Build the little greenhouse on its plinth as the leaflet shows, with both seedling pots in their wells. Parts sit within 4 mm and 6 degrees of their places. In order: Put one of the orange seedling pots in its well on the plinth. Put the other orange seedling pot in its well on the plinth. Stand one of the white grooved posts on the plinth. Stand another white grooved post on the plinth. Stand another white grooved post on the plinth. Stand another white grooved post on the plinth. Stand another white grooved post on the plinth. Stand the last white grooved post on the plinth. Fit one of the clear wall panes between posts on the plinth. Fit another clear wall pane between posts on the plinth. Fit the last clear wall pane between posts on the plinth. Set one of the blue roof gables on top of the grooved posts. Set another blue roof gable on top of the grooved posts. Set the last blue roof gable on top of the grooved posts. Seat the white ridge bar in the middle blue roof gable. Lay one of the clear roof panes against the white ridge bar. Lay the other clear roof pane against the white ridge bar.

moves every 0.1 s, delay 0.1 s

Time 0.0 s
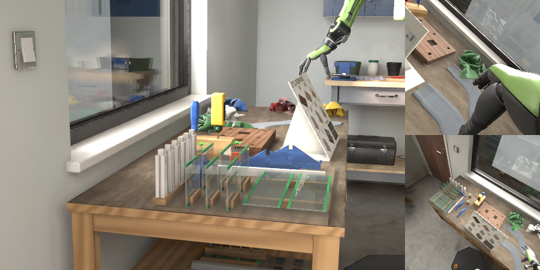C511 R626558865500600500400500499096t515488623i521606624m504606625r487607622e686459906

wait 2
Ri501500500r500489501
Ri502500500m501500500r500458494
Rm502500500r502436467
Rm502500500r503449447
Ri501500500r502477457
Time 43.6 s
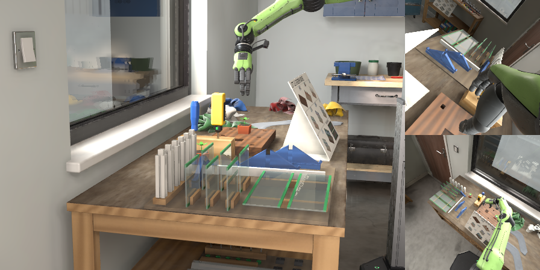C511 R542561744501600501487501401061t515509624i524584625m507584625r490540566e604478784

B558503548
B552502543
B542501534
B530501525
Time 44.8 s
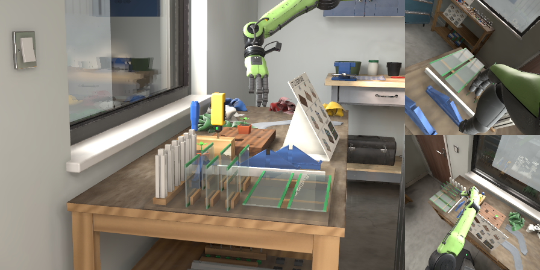C511 R548561681501600501499501400061t515509624i524584625m507584625r490540566e605478721

R500500502 B546499466
B551498464
B556498461
B561498459
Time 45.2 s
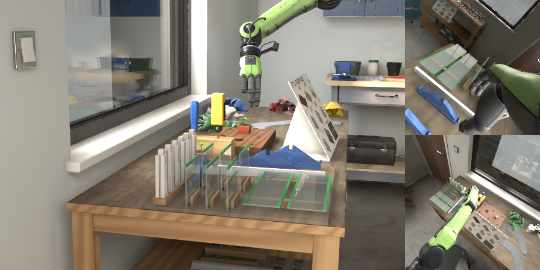C511 R542561680501600501488501401061t515509624i524584625m507584625r490540566e603478714

R500500499 B565498457
B568497453
B570497451
B572497451
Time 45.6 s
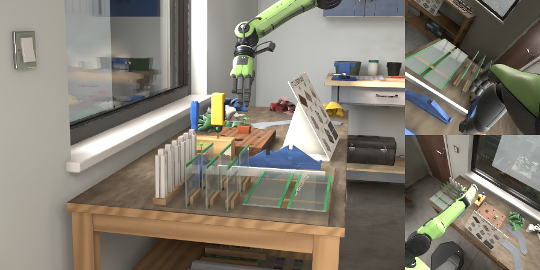C511 R535561678501600501474501403061t515509624i524584625m507584625r490540566e600478702

B572497451
B573496450
B573496450
B572497452
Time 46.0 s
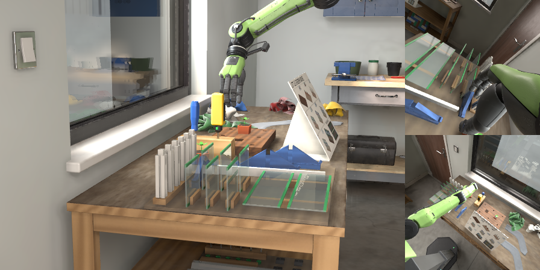C511 R527561676501600501460501408061t515509624i524584625m507584625r490540566e595478691

B571497454
B568497454
B565497456
B561497459
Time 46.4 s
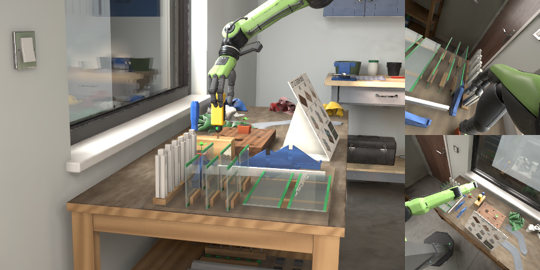C511 R519561676501600501448501415061t515509624i524584625m507584625r490540566e588478681

B557498462
B552498466
B547498469
B541498472
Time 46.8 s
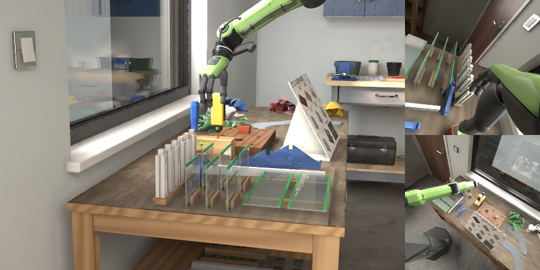C511 R512561676501600501439501421061t515509624i524584625m507584625r490540566e582478674

B535499477
B529499482
R500499499 B522499486
B515499490
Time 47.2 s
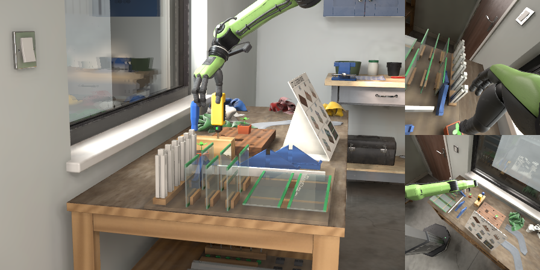C511 R509561677502600501434501425061t515509624i524584625m507584625r490540566e578478670

B508499495
hold
hold
hold
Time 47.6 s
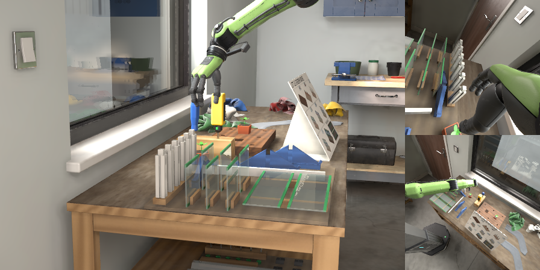C511 R508561676501600500434501425061t515509624i524584625m507584625r490540566e577477669

hold
hold
hold
R499503502500505499500 B500500500
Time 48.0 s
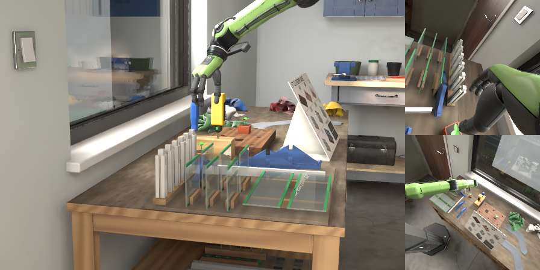C511 R508561676501600501433501425061t515509624i524584625m507584625r490540566e577477670

R497506504501510499500
R496509505501514499500
R495511506501516499500
R495511506501518499500
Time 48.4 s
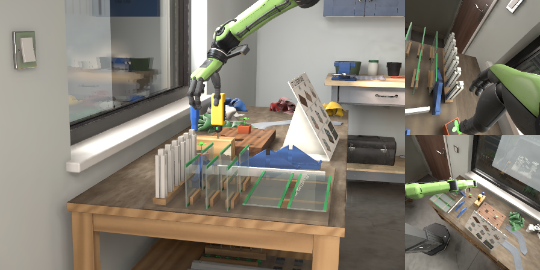C511 R507565679503600501421503439061t515509624i524584625m507584625r490540566e578478670

R495510507501518500500
R495509507501517500500
R496509508501518501500
R496508508500518501500
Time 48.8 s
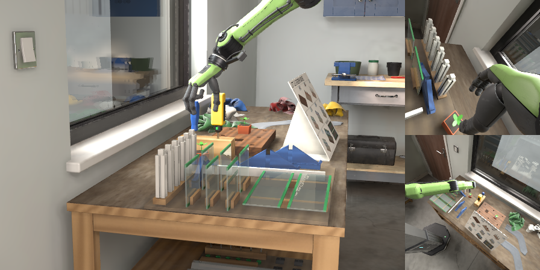C511 R505569682504600501407504463061t515509624i524584625m507584625r490540566e579478671

R497508508500517502500
R497507507500516502500
R497505506500514502500
R498503505500511502500
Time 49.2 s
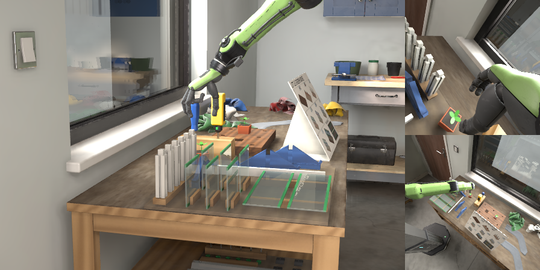C511 R503572685502600500401502486061t515509624i524584625m507584625r490540566e579478671

R499503503500507502500
R500502502500504501500
R500500501
hold
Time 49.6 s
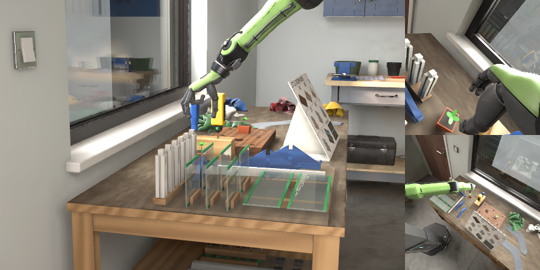C511 R503573686500600500400500493061t515509624i524584625m507584625r490540566e580479672

hold
R500502499
R500507499e500508500
R500515500e500515500
R500523500e501522501
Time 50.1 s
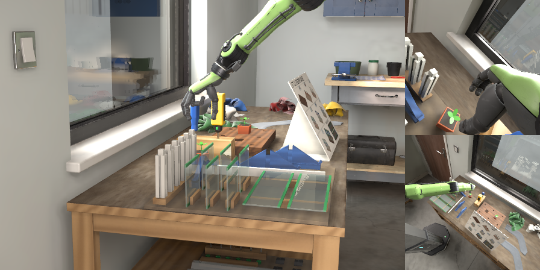C511 R503576686500600500400500493061t515509624i524584625m507584625r490540566e580482672

R500528500e503526502
R499527500e503526502
R499525500e502524501
R499523500e500522500
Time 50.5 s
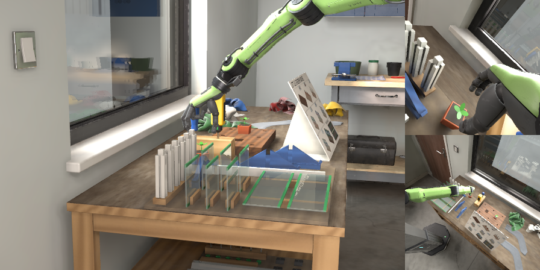C511 R503587686499600500400499493061t515509624i524584625m507584625r490540566e580493672

R499523500e500522500
R498519500e498520499
R498512500e497514498
hold
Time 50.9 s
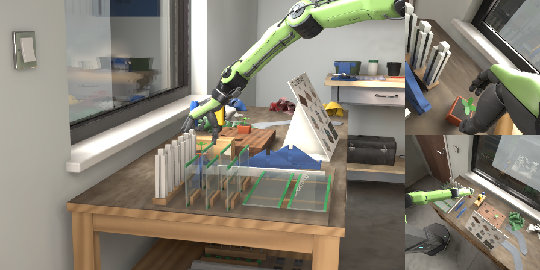C511 R503595686500600500400500493061t515509624i524584625m507584625r490540566e580501672

R501499500
hold
hold
hold
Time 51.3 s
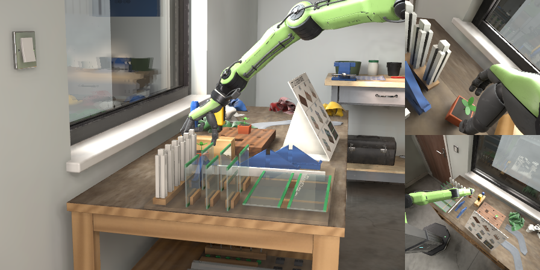C511 R503595686500600500400500493061t515509624i524584625m507584625r490540566e580501671

R500502500
R501508500e500509500
R501516500e501516500
R500521500e501521500
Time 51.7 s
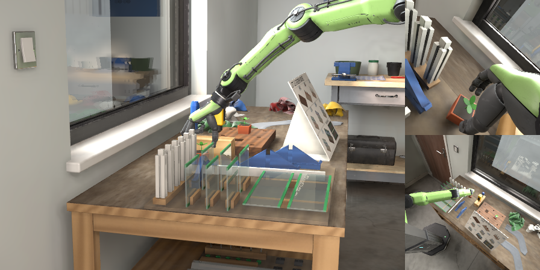C511 R503599686500600500400500493061t515509624i524584625m507584625r490540566e580504672

R499521500e500522500
R499516500e499516500
hold
hold
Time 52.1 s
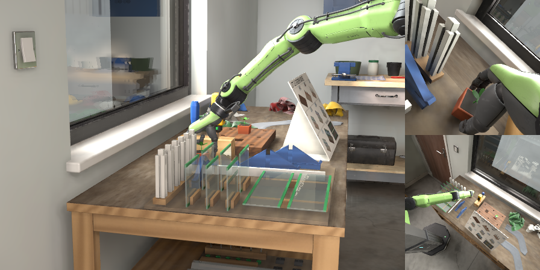C511 R503606686500600500400500493061t515509624i524584625m507584625r490540566e580511672

hold
hold
hold
Rt500504500i500495500m500496500
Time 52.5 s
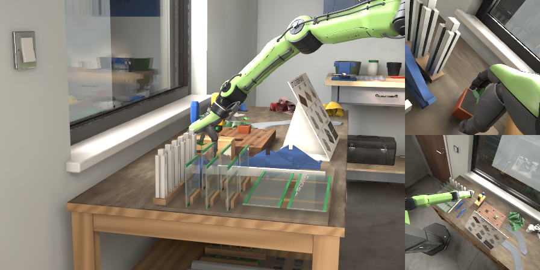C511 R503605686500600500400500493061t515509624i524584625m507584625r490540566e580511672

Rt500505500m500495500
Ri500495500m500495500
Rt500504500i500495500m500495500
Rt500504500i500495500m500495500
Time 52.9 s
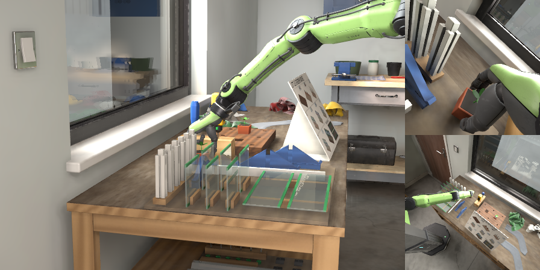C511 R503605686500600500400500493050t515513625i524578625m507579625r490540566e580511672

Rt500504500i500495500m500495500
Rt500504500i500495500m500495500
Rt500504500i500495500m500495500
Rt500501500i499500500m500499500
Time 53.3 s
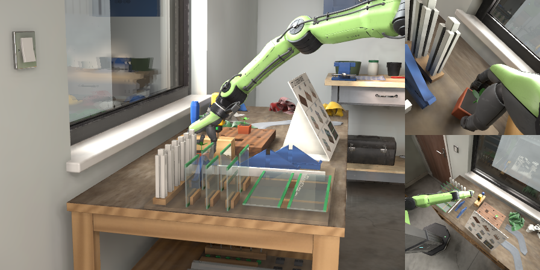C511 R503605686500600500400500493043t515516625i524573625m507573626r490540566e580511672

Rt501506499i499499500m500498499r500500499
Rt501510498i499497499m500497498r500500497
hold
Rt500509499i500495499m499495499r500500497
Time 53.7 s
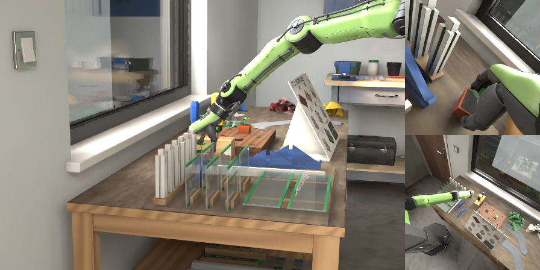C511 R503605686500600500400500493041t515518624i523574625m507574625r490540563e580511672

Rr500500497
hold
Rm500495499r500500497
hold
Rr500501497
R500497500
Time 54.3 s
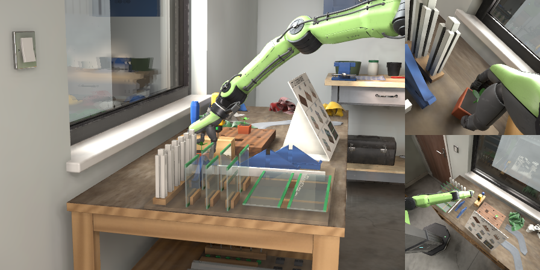C511 R503605686500600500400500493041t515517624i524573625m506573625r490540559e580511672

R500491500e500492500
R500484499r500501498e500485500
R501478499e499479500
R501474499e499476499
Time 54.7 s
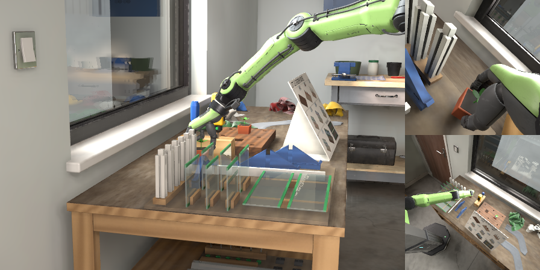C511 R502601686500600500400500493041t515517624i524573625m506573625r490542557e580505671

R501471500e498475498
R501473500e498476499
R502474499e499477499
R502475499e500477500
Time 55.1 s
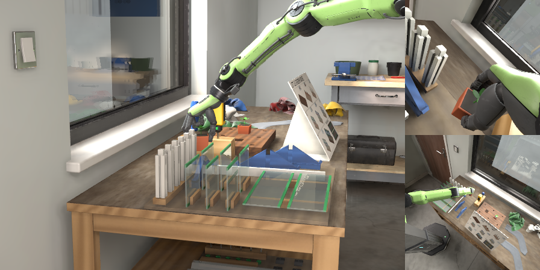C511 R502590686501600500400501493041t515517624i524573625m506573625r490542556e579494671

R502475499e499477500
R502476499e500478500
R502475499e500478500
R502475499e500477500
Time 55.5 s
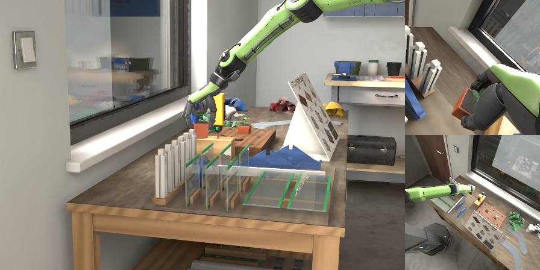C511 R502581686501600500400501493041t515517624i524573625m506573625r490542556e579487671

R502476499e500478500
R503476499e500478500
R502475499e500477500
R502477499e500478500
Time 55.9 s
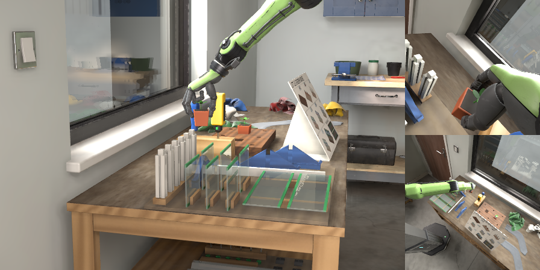C511 R502570686501600500400501493041t515517624i524573625m506573625r490542556e579474671

R502481499e502481502
R502488499e502487502
R501495500t499509499r500501500
hold
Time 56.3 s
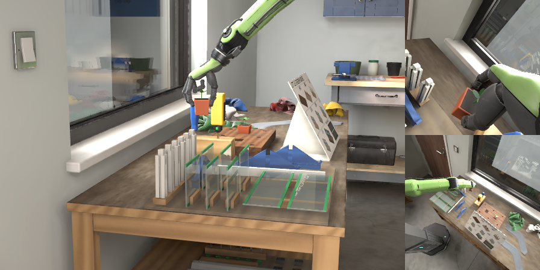C511 R503563686500600500400500493041t515517624i524573625m506573625r490542556e580469672

hold
hold
hold
R499493496499495499500
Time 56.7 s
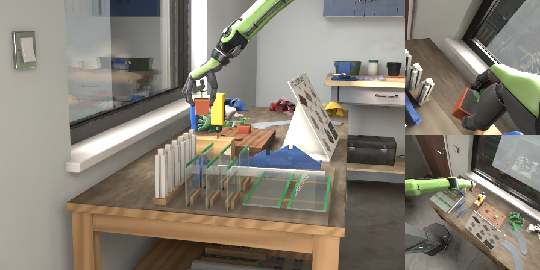C511 R503563686500600500400500493041t514517624i524573625m506573625r490543556e580469672

R497488492498491497500
R495483489498487497500
R496480487497485496500
R497477487497484496500
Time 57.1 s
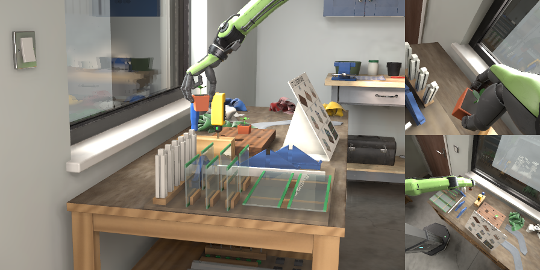C511 R501558682504600498402503478041t514517624i524573625m506573625r490543556e577467670

R499476487497484496500
R500477487497485496500
R501478488497487497500t502509499
R502483491498490497500
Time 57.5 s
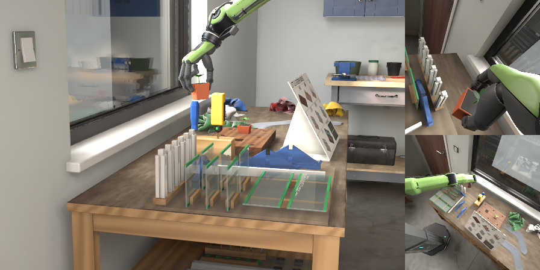C511 R501548677511599495410507457041t514517624i524573625m506573625r490543556e574464667

R502488494498493498500
R501494497499496499500
hold
R501499500
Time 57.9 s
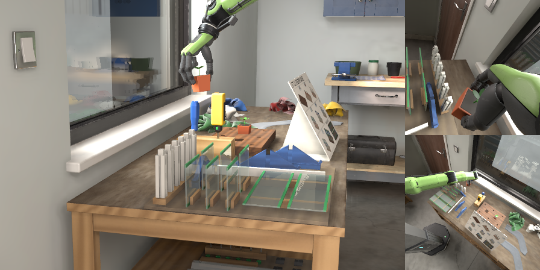C511 R501544675513599494415508448041t515517624i524573625m506573625r490543556e573463666

hold
hold
R500500500
B497500502
B491500506
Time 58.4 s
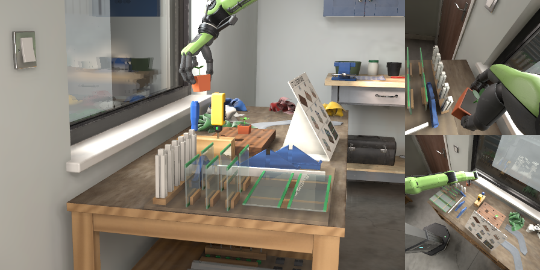C511 R502544675513599494415509448041t515517624i524573625m506573625r490543556e573463666

B485500511
B479500515
B472500518
Rt500510499 B466499522
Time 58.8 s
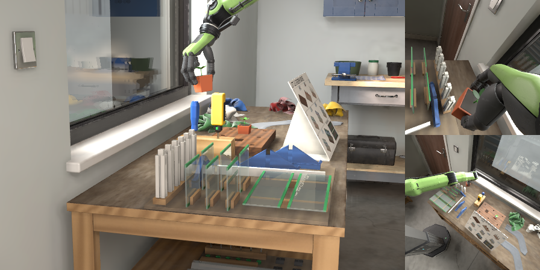C511 R504544674514599495417509445041t515517624i524573625m506573625r490543556e576463668

R501499500 B461499527
B456499529
B451499532
B447498536
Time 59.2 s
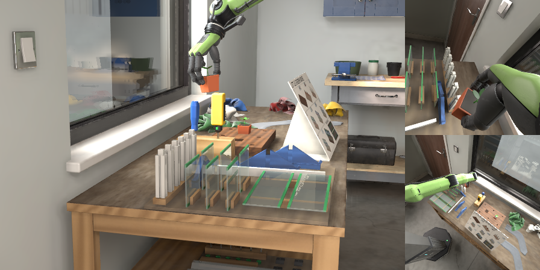C511 R509544673514599496421509439041t515517625i524573625m506573625r490543556e580463672

R500499501 B442498540
B438498541
B435497543
B432497546
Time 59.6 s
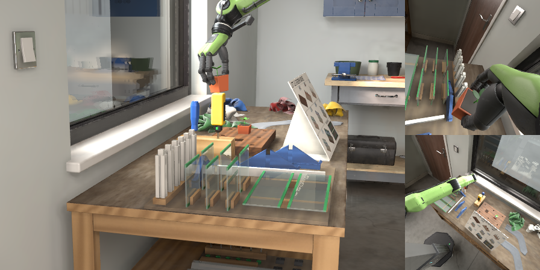C511 R517544672514599498431509429041t515517625i524573625m506573625r490543556e589463681

R500500500 B430497546
B428497547
B427497549
B426496549
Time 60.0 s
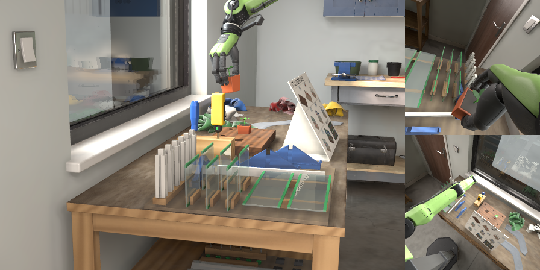C511 R526544672515599500441509419041t515517625i524573625m506573625r490543556e595463692

B426496550
B426496548
B428497546
B429497546
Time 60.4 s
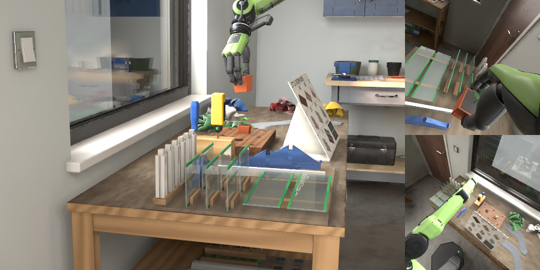C511 R535544674514599502454508412041t515517625i524573625m506573625r490543556e601463704

B431497546
B433497545
B437497542
B440497540
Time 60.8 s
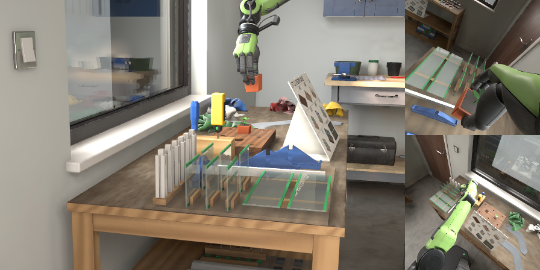C511 R544544677514599504467508406041t515517625i524573625m506573625r490543556e604463715

B444497536
B449498533
B454498529
R500500499 B458498527
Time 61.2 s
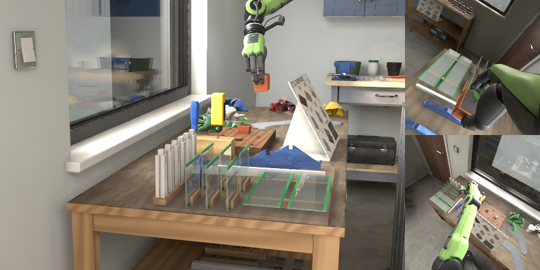C511 R549544680514599505477508403041t515517625i524573625m506573625r490543556e606463724

B463499523
B470499518
R499500501 B476499515
R500500500500500500500 B482499512
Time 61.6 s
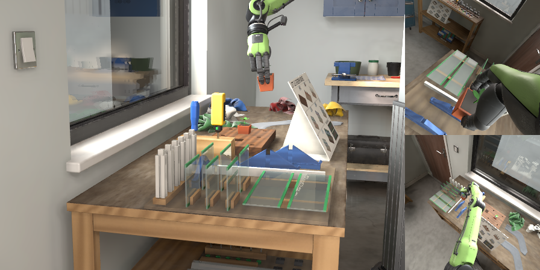C511 R553544683513599506483508402041t515517625i524573625m506573625r490543556e606463730

B488499507
B494499503
B498499497
B500499485
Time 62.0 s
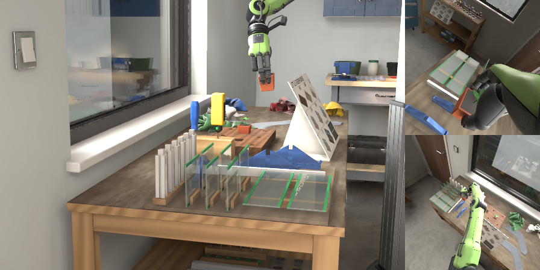C511 R552544685513599506484508402041t515517625i524573625m506573625r490543556e606463733

B501499470
R499499502 B501499455
B500499444
R499500503 B499499435
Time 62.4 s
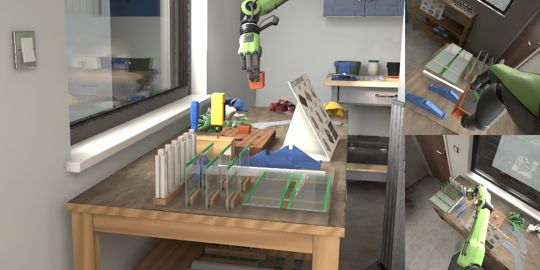C511 R543544707514599505471509405041t515517625i524573625m506573625r490543556e602463748

R500500502 B499499429
B500499428
B500499431
B500499437
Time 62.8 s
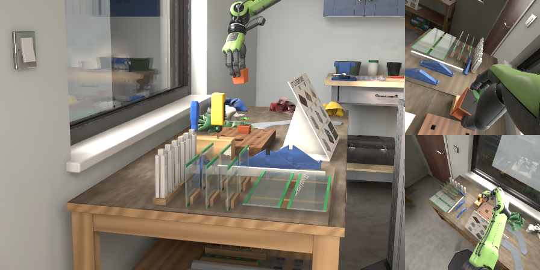C511 R534544748514599501452508413041t515517625i524573625m506573625r490543556e601463776

B499499446
B499499459
B499499473
R500499498 B499499488
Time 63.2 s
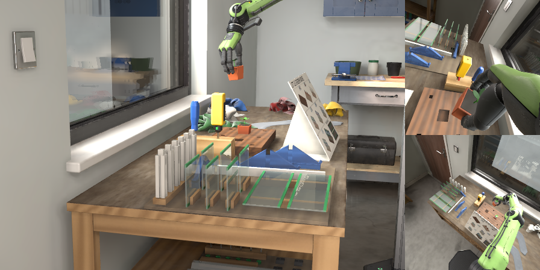C511 R533544774514599499441508420041t515517625i524573625m506573625r490543556e602463792

R500499496
hold
hold
hold
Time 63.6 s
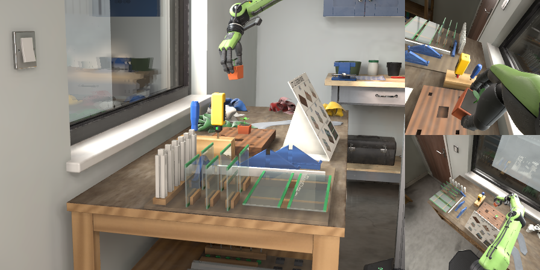C511 R533544774515599500441508420041t515517625i524573625m506573625r490543556e602463793

hold
R501499496500496501500 B500500500
R503500490500492503500
R503500486500490504500
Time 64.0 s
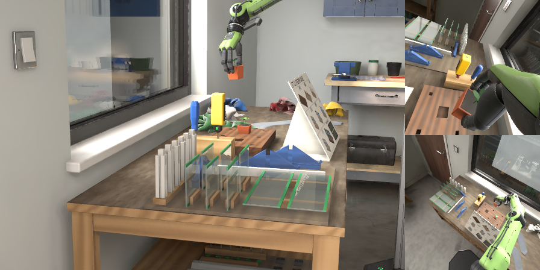C511 R533544772513599500445507417041t515517625i524573625m506573625r490543556e602463792

R504499484499488504500
R504499483499487505500
R504499484499487505500
R504499485499488505500
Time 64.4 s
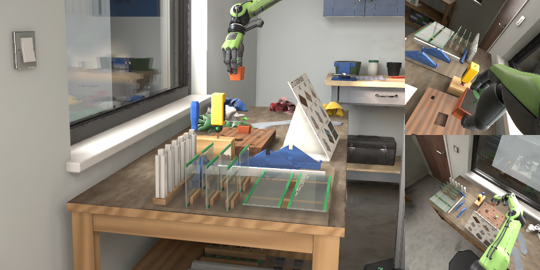C511 R534544765506600501461503408041t515517625i524573625m506573625r490543556e602462791

R504499486499488505500
R503498490499491504500
R502499493499495502500
R502499497500498501500
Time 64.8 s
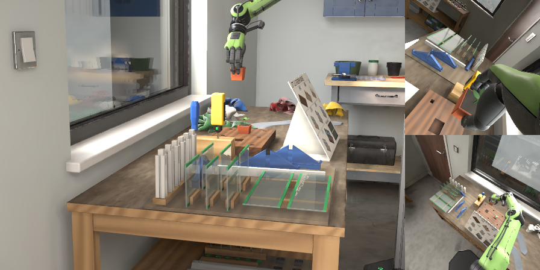C511 R535544761500600500473500404041t515517625i524573625m506573625r490543556e602462790

R501499499500499500500
hold
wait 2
R500502500
R500507500e500507500
